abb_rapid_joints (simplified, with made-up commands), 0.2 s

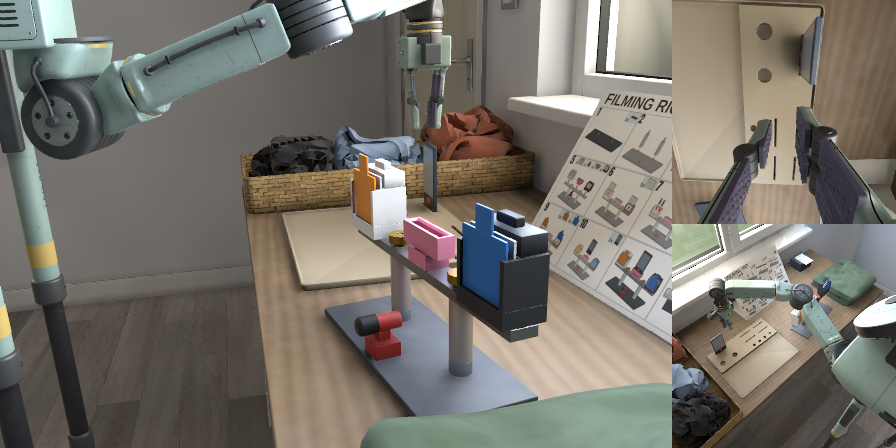R joints 21 109 -88 70 -72 98 -39, 803 169 214, -1 0 -100, 100 0 -1, 23. Torso joints 602. Base. Camera 417 -961 376, 17 94 -29, 98 -19 -5
MoveAbsJ [20.6,109.1,-88.1,70.2,-72.2,98.3,-38.7], v10, fine, tool0;
g_MoveTo 23.0;
Set_torso [602.2];
Set_base [0.0,0.0,0.0];

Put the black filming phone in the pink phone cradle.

MoveAbsJ [10.6,107.2,-91.2,59.1,-74.7,97.5,-39.1], v300, fine, tool0;
Set_base [-0.2,-0.2,0.0];
